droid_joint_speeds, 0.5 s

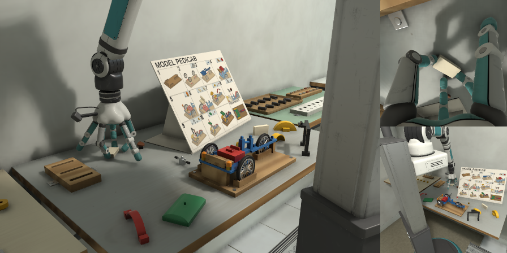R joints -38 89 65 0 27 83, 513 350 16, 0 0 -100, 69 -72 0, 50, tips 0 -34 146, 100 -33 140, 21 30 146, -17 24 145, -101 -33 139. Torso joints 976. Base. Camera -407 510 388, 87 -38 -31, -41 -91 0

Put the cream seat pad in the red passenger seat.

[0.01, -0.49, 0.78, -0.03, -0.29, -0.31, 0.78, 0.000, 0.000, 0.000, 0.000, 0.000, 0.000, 0.000, 0.000, 0.000, 0.000, 0.000, 0.000, 0.000, 0.000, 0.000, 0.000, 0.000, 0.000, 0.000]
